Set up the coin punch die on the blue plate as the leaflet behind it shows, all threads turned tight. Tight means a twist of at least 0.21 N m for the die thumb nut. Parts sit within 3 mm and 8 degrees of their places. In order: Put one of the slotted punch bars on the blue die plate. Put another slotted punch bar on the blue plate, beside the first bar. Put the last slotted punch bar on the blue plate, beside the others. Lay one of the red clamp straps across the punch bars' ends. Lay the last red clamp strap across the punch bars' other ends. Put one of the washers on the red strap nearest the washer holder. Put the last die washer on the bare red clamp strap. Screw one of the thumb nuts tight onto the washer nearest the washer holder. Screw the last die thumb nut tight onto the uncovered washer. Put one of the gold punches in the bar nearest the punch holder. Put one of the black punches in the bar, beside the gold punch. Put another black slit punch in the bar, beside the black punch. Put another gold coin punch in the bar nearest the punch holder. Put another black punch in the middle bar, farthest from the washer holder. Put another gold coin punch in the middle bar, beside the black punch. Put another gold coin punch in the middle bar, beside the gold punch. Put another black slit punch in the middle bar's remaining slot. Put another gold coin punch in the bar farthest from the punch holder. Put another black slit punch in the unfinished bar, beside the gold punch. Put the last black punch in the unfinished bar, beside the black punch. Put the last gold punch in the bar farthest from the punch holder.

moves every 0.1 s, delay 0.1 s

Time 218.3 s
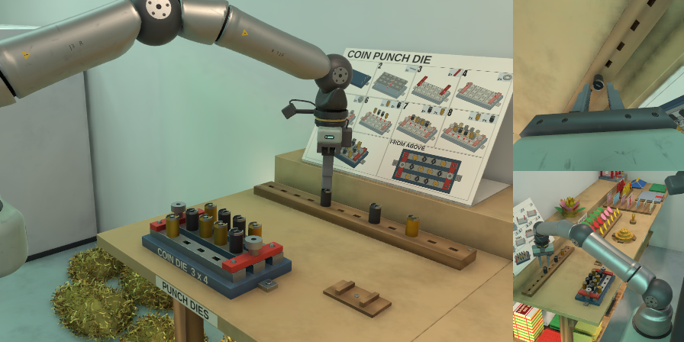C517 R537585505500600500514500599030e454499479

R500514500
R500511500
R500506500
R500503500
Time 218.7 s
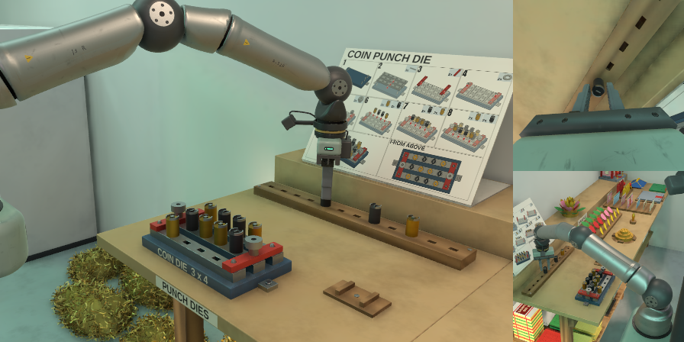C517 R537590505500600500514500599030e455502480

hold
hold
hold
R500500500500500500470
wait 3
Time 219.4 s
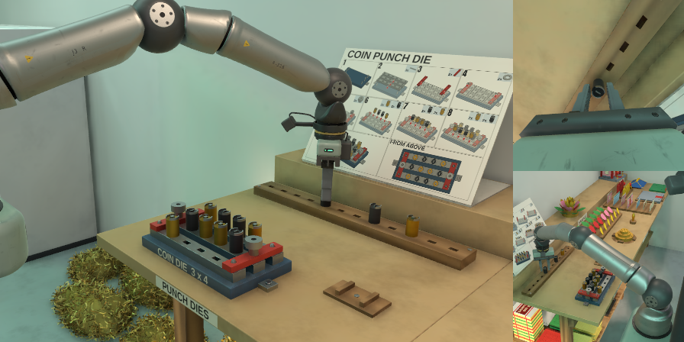C517 R537590505500600500514500599030e455502480

hold
hold
R500493500
R500481500
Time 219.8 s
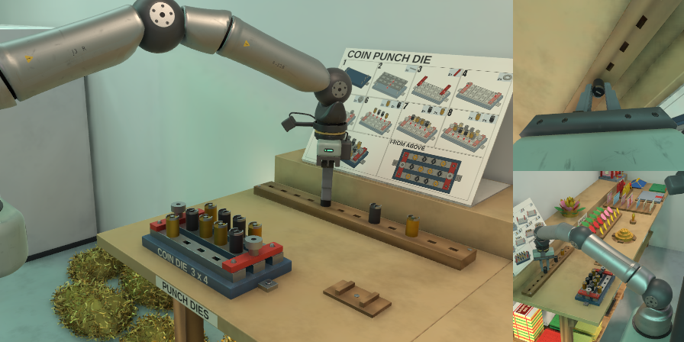C517 R537590505500600500514500599022e455502480

R499471499
R498465498
R490466491
R477470480
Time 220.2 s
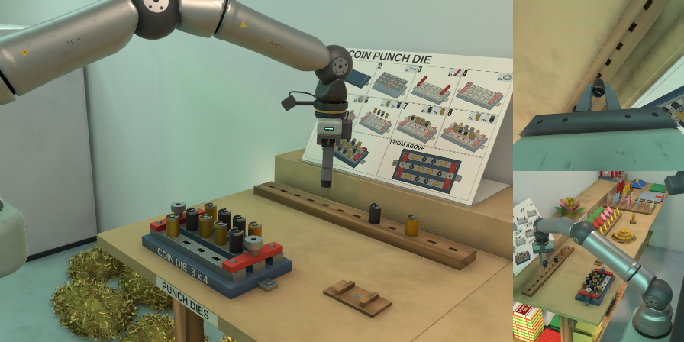C517 R537579504500600500514500599022e453496479

R466475472
R461482468
R459488466
R458491465
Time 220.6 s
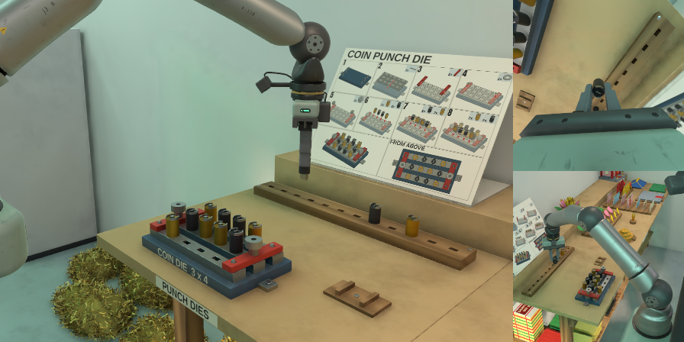C517 R522568491501600500514499599022e442476474

R458494465
R458496464e471471485
R458498464
R458500465
